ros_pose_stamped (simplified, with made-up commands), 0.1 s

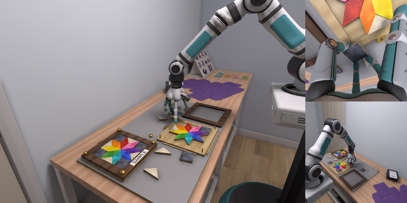R 593 114 74, 1 -1 -100, 100 4 0, 55, tips 0 -35 146, 109 -35 133, 21 29 146, -21 29 146, -106 -34 135. Base. Camera 295 937 520, 43 -81 -40, -89 -46 -3
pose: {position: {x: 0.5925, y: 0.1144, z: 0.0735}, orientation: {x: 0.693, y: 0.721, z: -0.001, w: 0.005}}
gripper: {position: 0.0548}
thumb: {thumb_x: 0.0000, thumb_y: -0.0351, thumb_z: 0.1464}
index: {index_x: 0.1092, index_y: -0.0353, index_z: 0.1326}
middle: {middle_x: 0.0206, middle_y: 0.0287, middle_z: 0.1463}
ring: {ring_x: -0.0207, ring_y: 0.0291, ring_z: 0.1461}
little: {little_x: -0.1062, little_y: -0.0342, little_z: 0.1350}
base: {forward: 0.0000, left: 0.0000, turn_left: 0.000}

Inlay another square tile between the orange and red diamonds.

pose: {position: {x: 0.5745, y: 0.1346, z: 0.0650}, orientation: {x: 0.731, y: 0.683, z: 0.000, w: 0.001}}
gripper: {position: 0.0402}
thumb: {thumb_x: 0.0000, thumb_y: -0.0328, thumb_z: 0.1458}
index: {index_x: 0.1101, index_y: -0.0358, index_z: 0.1319}
middle: {middle_x: 0.0199, middle_y: 0.0262, middle_z: 0.1456}
ring: {ring_x: -0.0204, ring_y: 0.0277, ring_z: 0.1456}
little: {little_x: -0.1059, little_y: -0.0340, little_z: 0.1352}
